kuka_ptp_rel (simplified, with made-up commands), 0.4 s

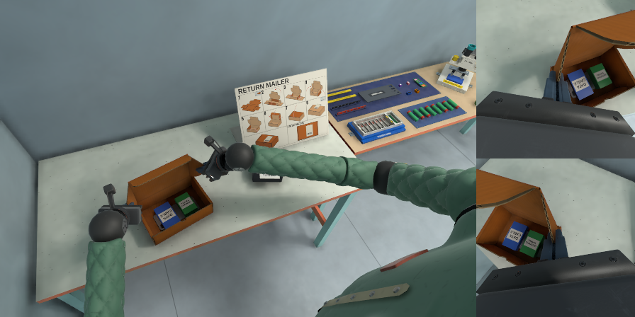R joints 31 29 -54 109 22 -63 25, 753 5 150, 60 37 -71, 57 -82 5, 2. L joints 7 34 -16 113 37 -63 -5, 744 269 150, 62 -32 -71, -51 -86 -5, 2. Torso joints 839. Base. Camera 174 268 1007, 50 -37 -78, -55 -83 4

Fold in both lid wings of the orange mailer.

R: PTP_REL {A1 -4.72, A2 -6.07, A3 2.60, A4 0.69, A5 -16.00, A6 -8.24, A7 13.88}
R: GRIP(0.0)
L: PTP_REL {A1 -2.76, A2 -8.00, A3 1.85, A4 2.80, A5 -18.11, A6 -3.81, A7 14.55}
L: GRIP(0.1)
